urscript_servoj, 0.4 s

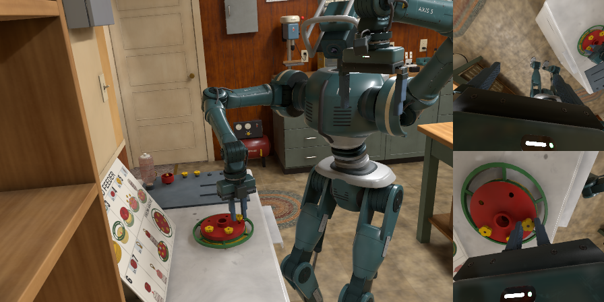R joints 96 19 -111 84 -82 71 -6, 495 -65 66, 0 0 -100, -94 35 0, 24. L joints -22 142 39 78 135 -103 22, 435 318 444, 0 0 -100, 0 -100 0, 110. Torso joints 421. Base. Camera 1187 716 653, -61 -72 -34, -74 67 -8
servoj([1.6696, 0.3278, -1.9455, 1.4711, -1.4356, 1.2380, -0.1111]) # right
rq_move(199) # right
servoj([-0.3915, 2.4723, 0.6888, 1.3610, 2.3624, -1.7915, 0.3767]) # left
rq_move(0) # left
set_torso([0.421])
set_base([0.000, 0.000, 0.0000])

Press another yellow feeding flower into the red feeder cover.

servoj([1.6451, 0.3221, -1.9556, 1.4581, -1.4526, 1.2176, -0.1125]) # right
rq_move(254) # right
set_base([0.000, 0.000, -0.0001])
